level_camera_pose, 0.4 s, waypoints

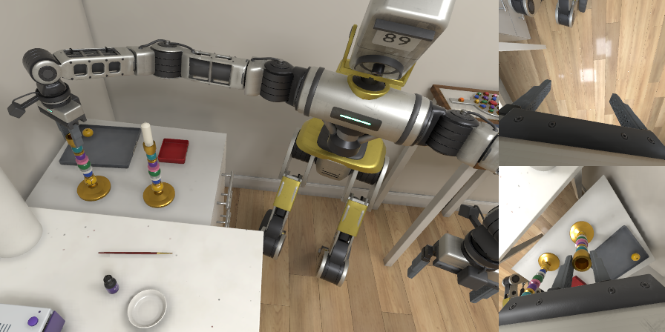R -413 607 629, 0 100 0, -85 0 53, 31. L 438 601 269, 0 100 0, 92 0 -38, 110. Base. Camera 819, 6 73 68, 100 -8 0
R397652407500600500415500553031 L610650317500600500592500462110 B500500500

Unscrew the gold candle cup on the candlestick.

R397654407500600500412500548020
